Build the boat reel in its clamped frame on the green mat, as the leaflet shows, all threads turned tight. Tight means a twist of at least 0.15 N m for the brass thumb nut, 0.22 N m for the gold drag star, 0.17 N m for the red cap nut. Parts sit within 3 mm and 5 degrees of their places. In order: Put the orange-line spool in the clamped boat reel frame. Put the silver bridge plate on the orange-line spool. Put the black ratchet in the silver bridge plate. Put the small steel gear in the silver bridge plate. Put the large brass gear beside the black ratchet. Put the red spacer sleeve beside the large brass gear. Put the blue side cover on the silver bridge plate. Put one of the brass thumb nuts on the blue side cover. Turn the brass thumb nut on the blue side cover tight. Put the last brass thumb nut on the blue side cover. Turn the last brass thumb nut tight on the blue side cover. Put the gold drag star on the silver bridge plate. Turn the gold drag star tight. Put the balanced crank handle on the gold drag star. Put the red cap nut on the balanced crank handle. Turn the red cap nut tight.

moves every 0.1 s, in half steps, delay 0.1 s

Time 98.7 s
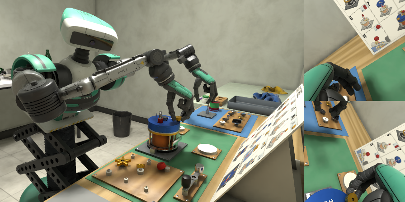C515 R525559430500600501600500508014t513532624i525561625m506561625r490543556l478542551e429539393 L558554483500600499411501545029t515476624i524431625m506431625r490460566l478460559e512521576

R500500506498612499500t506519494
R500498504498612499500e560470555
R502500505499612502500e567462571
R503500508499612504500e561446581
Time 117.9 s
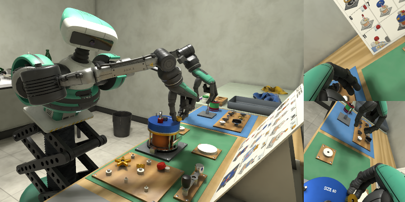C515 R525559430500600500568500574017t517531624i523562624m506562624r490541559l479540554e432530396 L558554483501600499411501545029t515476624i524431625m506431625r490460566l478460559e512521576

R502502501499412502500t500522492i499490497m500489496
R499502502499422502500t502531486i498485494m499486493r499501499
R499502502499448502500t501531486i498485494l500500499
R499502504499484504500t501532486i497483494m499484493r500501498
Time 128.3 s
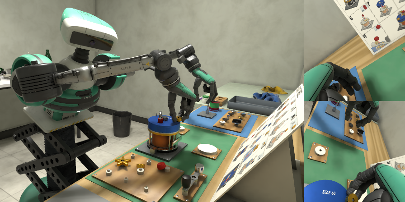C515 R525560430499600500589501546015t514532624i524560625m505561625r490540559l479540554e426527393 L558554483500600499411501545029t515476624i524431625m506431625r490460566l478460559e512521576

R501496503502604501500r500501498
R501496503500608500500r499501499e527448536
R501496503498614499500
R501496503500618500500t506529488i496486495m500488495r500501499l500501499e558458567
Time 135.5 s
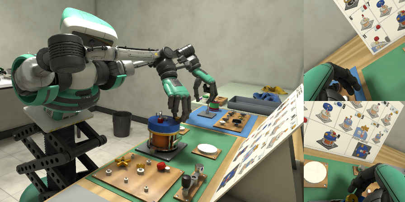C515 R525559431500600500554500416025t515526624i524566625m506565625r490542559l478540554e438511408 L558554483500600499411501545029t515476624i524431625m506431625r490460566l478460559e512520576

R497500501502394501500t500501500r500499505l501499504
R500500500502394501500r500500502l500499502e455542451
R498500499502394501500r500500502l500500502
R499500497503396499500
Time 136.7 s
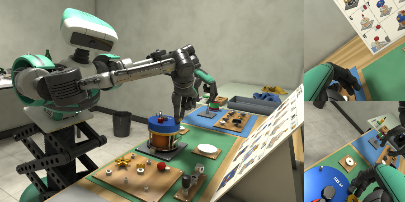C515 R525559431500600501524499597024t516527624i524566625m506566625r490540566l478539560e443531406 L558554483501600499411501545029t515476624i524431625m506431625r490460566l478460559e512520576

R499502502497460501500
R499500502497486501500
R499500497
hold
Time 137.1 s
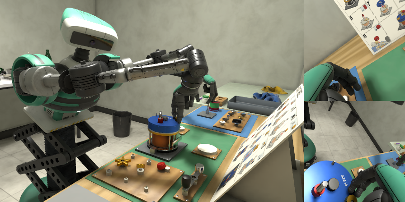C515 R525559431500600501493499600025t516527625i524566625m506566625r490540566l479539560e452528419 L558554483500600499411501545029t515476624i524431625m506431625r490460566l478460559e512520576

Ri500497500m500498500
R501500498498500499500i500495500m500492500
R499500497i500495500m500490500
R499500497498504499500i500495500m500496500
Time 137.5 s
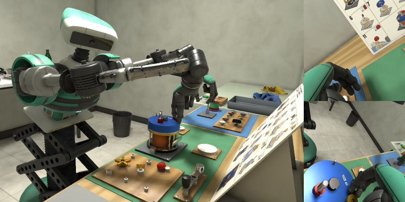C515 R525559430500600500492500600022t515527624i524564625m506564625r490540566l478539560e452528420 L558554483500600499411501545029t515476624i524431625m506431625r490460566l478460559e512520576

R499500497500514500500i500495500m500501500
R499500497500540500500t500507498i500497499m500496498e458508435
R499500497501566498500t502520494i498491497m500489496r500500498l500500498
R498500499501582498500t503532487i497485493m499483492r500500497l501500497
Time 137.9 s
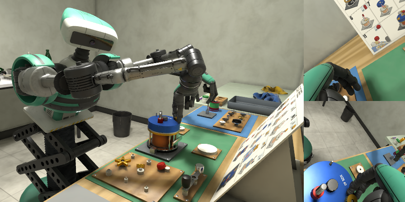C515 R525559430500600499506501600018t515528624i524560626m506562626r490540566l478539560e448529412 L558554484500600499411501545029t515476624i524431625m506431625r490460566l478460559e512520576

R498498499501592498500t504533485i497483492m499481490e422496423
R500498500501598498500t504533485i497482492m499480490r500500497l501501497
R499498502501600498500r500500497
R497498501503594499500i496484493l500500498e446458473
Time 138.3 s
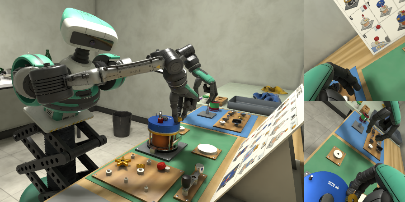C515 R525560430499600499566501575014t515531624i525559625m508561625r490540563l479539556e432529396 L558554483500600499411501545029t515476624i524431625m506431625r490460566l478460559e512520576

R497498501503584499500i496485494r500500497l500500498
R499498502501576498500
R499498502501570498500t507534485m495479489r500501497l500501498
R499496502500552500500
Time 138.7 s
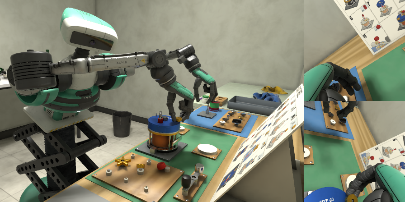C515 R525560430500600501598500521014t513531624i525558625m510561626r490540559l479540554e424520393 L558554483500600499411501545029t515476624i524431625m506431625r490460566l478460559e512520576

R499496502500526500500
Rt505526489i496488495m501485493r499501498l500501498
Rt505527489i496487495m503487494
Rt504525490i497487495m503488494
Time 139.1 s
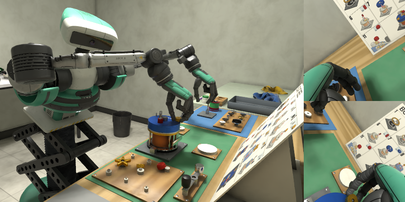C515 R525560430500600501600500497012t516531624i525559625m503558625r490541557l478541552e424517394 L558554483500600499411501545029t515476624i524431625m506431625r490460566l478460559e512520576

Rt502525491r500502499
Rt501521493i498489496m500490495r500501500
R498498506500498500500t500507498i498496499m499496499
R498498506500496500500t499500500i499501500m499500500r500499500
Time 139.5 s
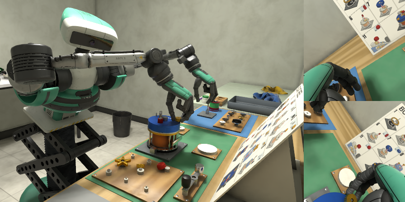C515 R525559430500600501600500497014t517531624i525560625m506558625r490543556l478542551e424517394 L558554483500600499411501545029t515476624i524431625m506431625r490460566l478460559e512520576

R499498504500494500500t500499500i499502500m500501500r500499500
R499498504500488500500t500498500i500502500m500502500
R499500504500456500500t500498499i500502499m500502499
R497500501500420500500t500496499i500504500m500503499
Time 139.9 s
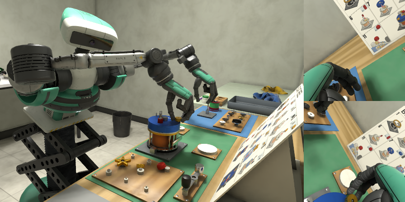C515 R525559431500600501600500502018t517529624i524562625m504561626r490542556l478542551e424518394 L558554483500600499411501545029t515476624i524431625m506431625r490460566l478460559e512520576

R499500497500402500500t500497500m500503499
R499500497500396500500t500499500i500501500m501502499r500499502l500499502
R500500500500420500500t499506501i500495500m502496500r500498510l501497509
R500500500500462500500t499511501m502496500
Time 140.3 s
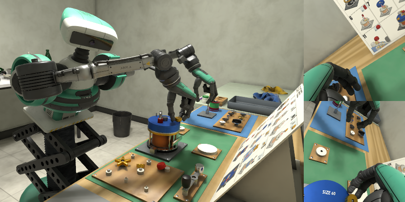C515 R525559430500600500577500564025t516526624i524566625m504565625r490542556l478541551e429528394 L558554483501600499411501545029t515476624i524431625m506431625r490460566l478460559e512520576

hold
Rt499498500i500495500m500501500
Rt500509497i499495499m500495498l500501500
Rt501523491i498489496m499487495r500501498l500501498
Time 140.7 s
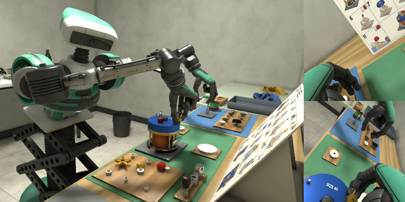C515 R525559430500600500565500576017t516530626i524562626m506563626r490540566l479539560e432529396 L558554483501600499411501545029t515476624i524431625m506431625r490460566l478460559e512520576

Rt503536484i497484493m499482492r500500497l501500497
Rt502528489i497488495m499487494l501500497
R500500500501502498500t502526490i497489496r500500497
R500498500500506500500r500500497l501500497
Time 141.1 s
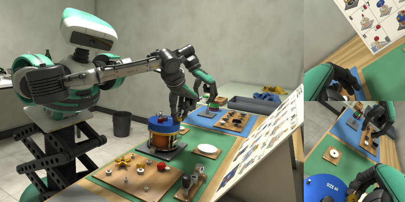C515 R525559430500600500565500576014t516532624i525559625m506561625r490540563l479539557e432529396 L558554483500600499411501545029t515476624i524431625m506431625r490460566l478460559e512520576

R500498500500524500500t502527489i498488495
R502498501500550500500t502529488i498487495m500486494r500500497l500500498
R500498500500568500500t502531486i498486494m500486493l500500498
R500498500500572500500t502531487r500501497
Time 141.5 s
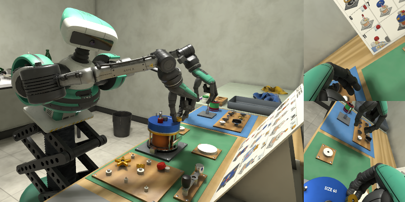C515 R525559430500600501579500561014t516532624i524559625m505561625r490540560l479539554e429528394 L558554483500600499411501545029t515476624i524431625m506431625r490460566l478460559e512520576

R502498501501572498500t503533485i497485494m500484492l500501498
R502498501501574498500t504535483i496484493m500483491e490458505
R502498501500572500500r499501499
R502498501500568500500l500501499
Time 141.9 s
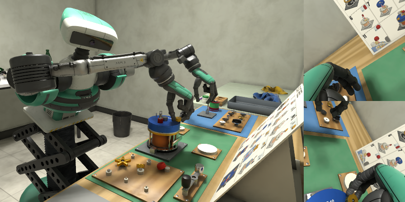C515 R525559431500600501599500512013t515532624i525559625m506561625r490541557l479540552e424521393 L558554483501600499411501545029t515476624i524431625m506431625r490460566l478460559e512520576

R502498501500550500500
Rr500501499l500501499
hold
hold
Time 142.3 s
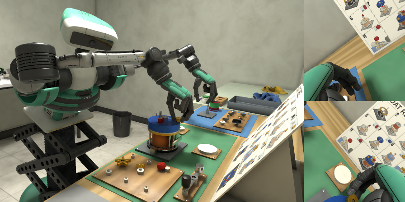C515 R525560431500600501597500477013t515532624i524559625m506561625r490541557l478541551e426517396 L558554483501600499411501545029t515476624i524431625m506431625r490460566l478460559e512520576

Rt503526490i498489496m500487494r500501500
R500498500500496500500t501508498i499497499m500496499r499500500
Rt500499500i500501500m500501500r500499500
R500498500502490501500t500499500i500501500r500499500
R500500500501458503500t500499500i500502500m500502500
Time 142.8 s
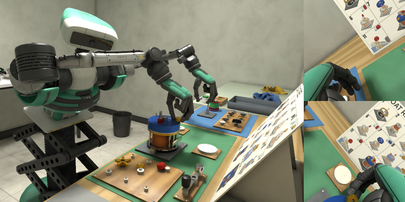C515 R525559431500600500598500478016t515530625i524560625m506562626r490542556l478541551e426517396 L558554483500600499411501545029t515476624i524431625m506431625r490460566l478460559e512520576

R497500501499424502500t500499500i500502500m500502500e487530482
R498500499500408500500t500497500i500504500m500504500
R499498497500406500500t499497499i500503500
R498500499500406500500m500502500r500499502l500499501
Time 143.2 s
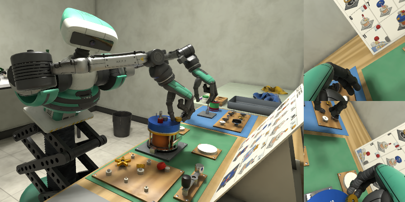C515 R525559431499600500597501525021t515528625i524563625m506565625r490541556l478541551e425523393 L558554483501600499411501545029t515476624i524431625m506431625r490460566l478460559e512520576

R498500499501412498500t500505500i500498500m500497500r500499510l501498509
R500500500503444499500t500508500i500496500m500491500
R499500502500478500500t500510500m500495500
Rt500499500i500496500m500494500l500500502
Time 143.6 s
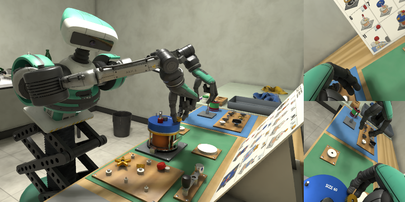C515 R525559430500600501567499575019t515529625i524563625m506564626r490540564l479539558e432530396 L558554483500600499411501545029t515476624i524431625m506431625r490460566l478460559e512520576

R500500500500500500500t500507498i499498499m500496498
R500500500t502521493i498492497m500489495r500500498l500500498
Rt504534485i497486494m499484491r500500497
Rt504537483i497484494m499483491l501500497
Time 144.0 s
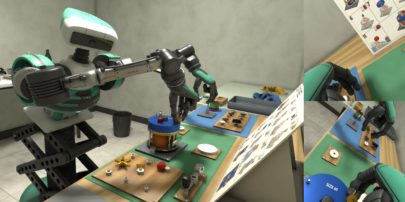C515 R525559430500600500565500576016t515530625i524561625m506561626r490540566l479539559e432531396 L558554483500600499411501545029t515476624i524431625m506431625r490460566l478460559e512520576

Rm499482491r500500497
R499498502500504500500r500500497l501501497
R500498500500512500500e491490495
R500498500500536500500t504532486i498486495m500483492r500500497l500500498
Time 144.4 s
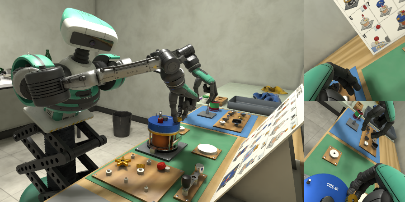C515 R525559430500600501566500575014t515532624i523560625m506561625r490540562l479539556e432531396 L558554483500600499411501545029t515476624i524431625m506431625r490460566l478460559e512520576

R501498503500560500500t503525490i499490496m500487494l500500498
R501498503500570500500r500501497l500500498
R499498502500572500500t503528489i498489496m498486493r500501497l500501498e475464493
R499498502500574500500t505531487i497488496m498484492l500501498
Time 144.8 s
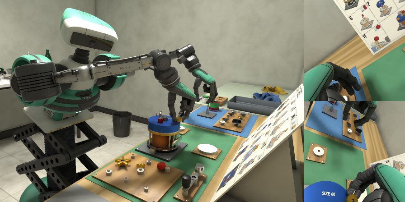C515 R525559430500600501589500546014t514531624i524559625m507561626r490540559l479540553e426526393 L558554483501600499411501545029t515476624i524431625m506431625r490460566l478460559e512521576

R501498503500574500500m499483492r500501498e496454511
R502498501500570500500l500501499
R502498501500562500500t507534485i497487495m500482491r500501499
R502498501500540500500t509535483i497485494m499481490r499502499
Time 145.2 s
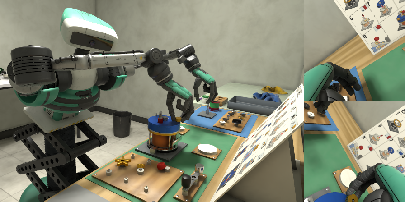C515 R525559431500600501600500494014t512532624i524559625m507562626r490541556l478541551e425517394 L558554483501600499411501545029t515476624i524431625m506431625r490460566l478460559e512520576

Rm498480490
Rt511536483i497486494
R500498500500500500500
Rt512535483
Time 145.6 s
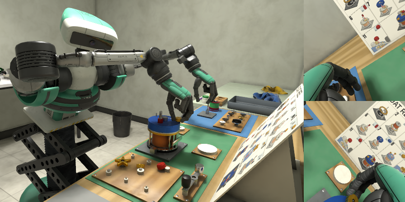C515 R525560431500600501597500476013t511532624i524558625m505561625r490543556l478542551e426516396 L558554483501600499411501545029t515476624i524431625m506431625r490460566l478460559e512520576

Rt509528489i497489496m501486493
R501498498500498500500t503510498i499496499m501495498
R500498500500496500500t499500500i501500500m500501500
R500498500501496503500t499499500i500501500m500502500
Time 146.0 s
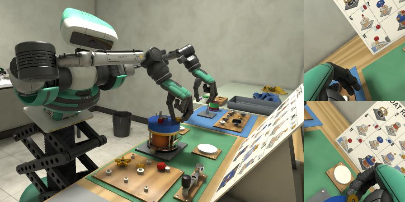C515 R525559431501600501597499477014t512531624i524559625m504561625r490543556l478542551e426516396 L558554483501600499411501545029t515476624i524431625m506431625r490460566l478460559e512520576

R500498500501490503500t499499500i500502500m500502500
R498500499500458500500t500499500i500502500m500502500
R498500499500424500500t501497500i500505500m500504500r500499501l500499501
R498500499500410500500t503497500m501504500r500499502l500500503e499540487
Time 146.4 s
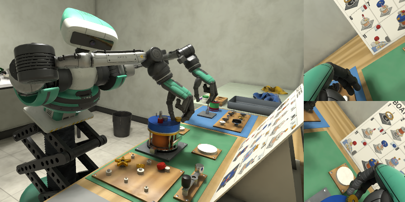C515 R525559431500600501600500492019t511529625i524561625m504564626r490543556l478542551e425518394 L558554483500600499411501545029t515476624i524431625m506431625r490460566l478460559e512520576

R499500497500406500500t503498500m502502500r500498506l500499503
R500498500500406500500t503500500i499502500r500499504l501498506
R500500500500412500500t502505500i499498500m501496499r500499508l501498506
R500500500501444498500t501507500i499496500m501494500
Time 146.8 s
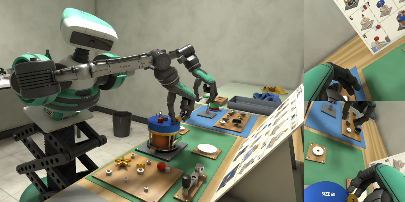C515 R525559431499600500582501557025t514526624i524566625m506567626r490541560l478540555e428527394 L558554483501600499411501545029t515476624i524431625m506431625r490460566l478460559e512520576

Rt501506500i500496500
R498498499500496500500t501500500i500496500m500495500
Ri500495500m500499499
Rt501509498i499497499m500495498
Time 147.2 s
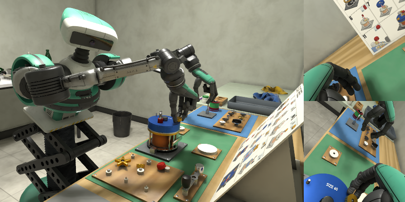C515 R525559430500600500565499576018t515530625i524562625m507563626r490541566l479539559e432530396 L558554483501600499411501545029t515476624i524431625m506431625r490460566l478460559e512520576

Rt502524492i499492497m499489495r500500497l500500498
Rt503535486i498487495m499484493l501500497
R499500502500502500500t502528489i498489496m499487494
R499500502500504500500t502526490r500500497l501501497
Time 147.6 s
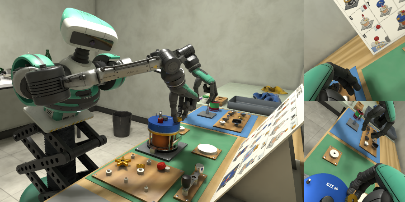C515 R525559430500600500565500576015t515532624i524561625m506561625r490541564l478539558e432530396 L558554483500600499411501545029t515476624i524431625m506431625r490460566l478460559e512520576

R499498502500512500500
R500498500500536500500r500500497l500500498e475480486
R502498501498558499500r500500497l500500498
R502498501500570500500t505530488i498488496m500485493l500500498
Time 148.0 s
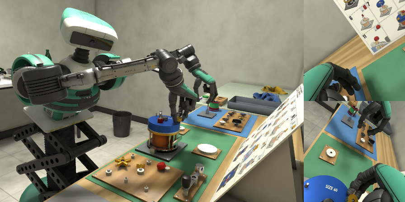C515 R525559430500600501574500567014t513532624i523560625m506562625r490540561l479540555e429528395 L558554483500600499411501545029t515476624i524431625m506431625r490460566l478460559e512520576

R502498501501572498500t508533486i498487495m499482492r500501497l500501498
R502498501501574498500t510534484i498486494m499481491l500501498
R502498501500574500500t512536483i497486494r500501498e496454511
R502498501500572500500t513536483r500501498l500501499
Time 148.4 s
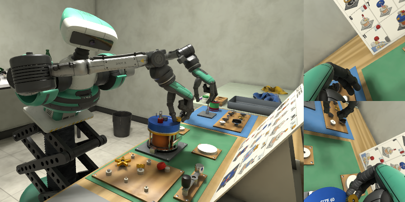C515 R525560431500600501598500520013t509533624i524558624m505561625r490541558l478541552e424522393 L558554483500600499411501545029t515476624i524431625m506431625r490460566l478460559e512520576

R502498501500564500500t514535483m500481490l500501499
R503496499500540500500
Rt517535483r500501499
hold
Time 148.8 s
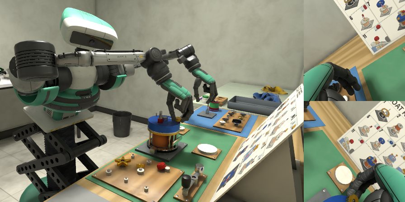C515 R525560431500600501598500478012t507533623i524558624m506562626r490542556l478542551e426515396 L558554483500600499411501545029t515476624i524431625m506431625r490460566l478460559e512520576

hold
R501498498500500500500t510519494i498493498m500490496
R501498498500498500500t499500500i500499500m500499500r500499500
R501498498499496502500t499499500i500501500m500501500
